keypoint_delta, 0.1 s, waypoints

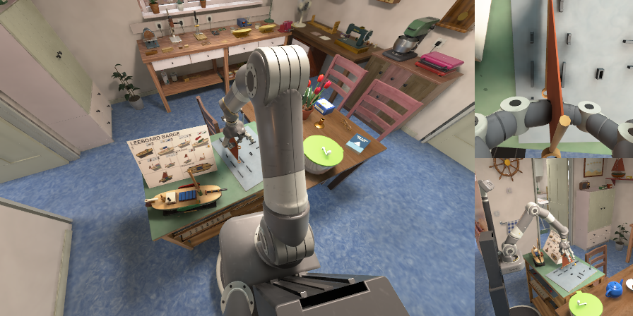R -12 704 591, 7 100 4, 83 -8 55, 0, tips 0 -12 157, 30 96 175, 0 7 159, -30 97 176. Camera 871, 0 82 58, 100 0 0

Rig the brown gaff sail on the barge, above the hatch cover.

R492425468500500501498500504t500507496i500498501m500488492r500498501
